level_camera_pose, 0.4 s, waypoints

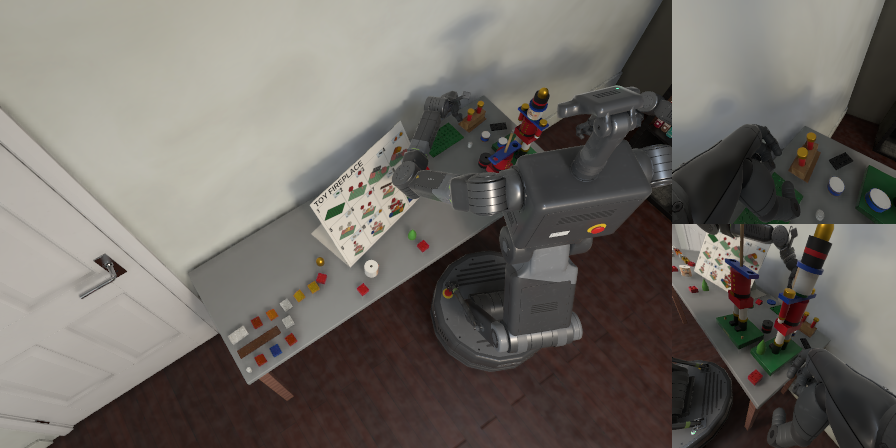R 781 1517 1059, -16 94 -29, -86 0 51, 29, tips 16 17 107, 16 77 108, 6 43 74, -10 40 66, -21 39 59. L 348 1521 1231, 53 85 0, 0 0 -100, 24, tips 16 -20 106, 17 -74 107, 6 -44 74, -9 -40 66, -21 -39 59. Base. Camera 1684, -7 89 45, 100 8 0
R695879515484594471414500551029t500500500i500500500m500500500r500500500l500500500 L587880558553585500500500400024t500500500i500500500m500500500r500500500l500500500 B500500500

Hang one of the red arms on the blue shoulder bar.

R695879515484594472414500551028t500501500r500500499l500500499 L595888571549587508517500401023r499500499
